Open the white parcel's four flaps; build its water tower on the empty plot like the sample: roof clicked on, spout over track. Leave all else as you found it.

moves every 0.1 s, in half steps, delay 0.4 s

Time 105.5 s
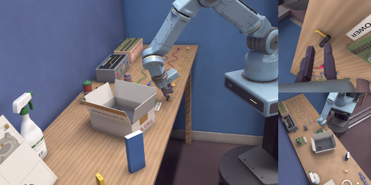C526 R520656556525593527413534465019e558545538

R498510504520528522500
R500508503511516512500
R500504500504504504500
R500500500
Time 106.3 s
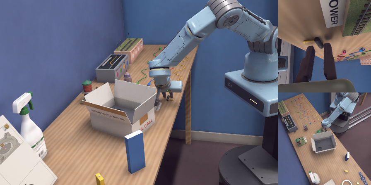C526 R519658558513585552403500524019e568558511

R503510497497502500500
R504506499
R503502500500500500500
R501502499
hold
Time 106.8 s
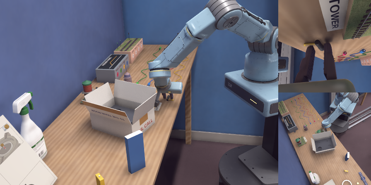C526 R519660558513585551403500525019e567559511

R500500500500500500487
hold
hold
hold
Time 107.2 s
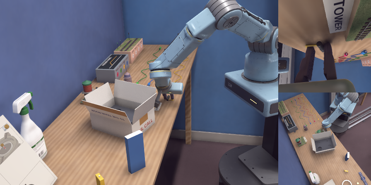C526 R519660558513585551403500525019e567559511

R503500500
hold
R500500500
hold
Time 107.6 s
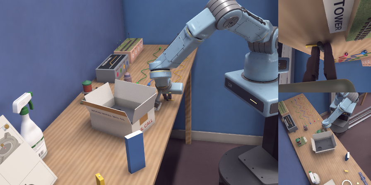C526 R519660558513585551403500525009e567559511

hold
hold
R499482499494500500500
R494464497483500502500
R485460492459498505500
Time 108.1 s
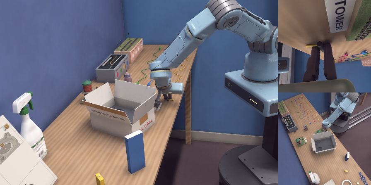C526 R520660558513585551403500525009e567559511

R475468488437496509500e476408622
R468472489429498511500e473424630
R464476487429496511500e472450620
R462482488430496512500e468472608
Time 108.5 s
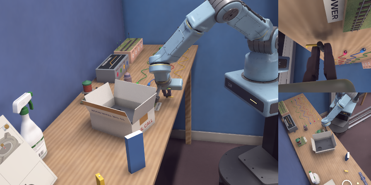C526 R518655557511592538403502524009e567549520

R461484490431496514500e465490595
R461484490431498514500e461506590
R461488493431498514500e456518600
R461490495431496514500
